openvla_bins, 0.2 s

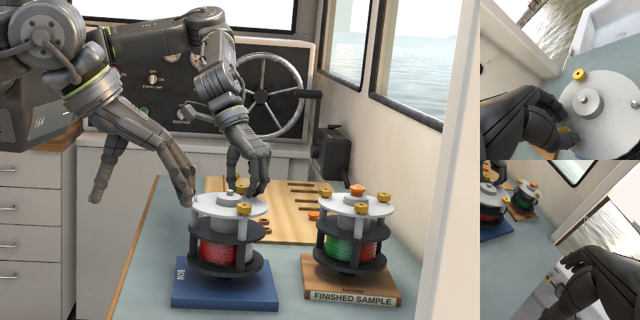R -113 40 667, -7 97 24, 97 1 23, 81, tips 13 -10 103, 18 89 104, 3 90 105, -11 90 102, -24 88 86. L 8 53 1062, -7 97 23, -74 -21 64, 26, tips 20 -18 105, 20 -57 105, 5 -58 106, -8 -34 55, -18 -33 50. Base. Camera 467, 7 -97 -23

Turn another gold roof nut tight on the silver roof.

129 127 129 128 128 128 255 128 128 128 128 128 128 128 128 128 128 128 128 128 128 128 112 125 138 128 128 128 75 128 128 128 128 127 128 128 128 128 128 128 128 128 128 128 128 128 128
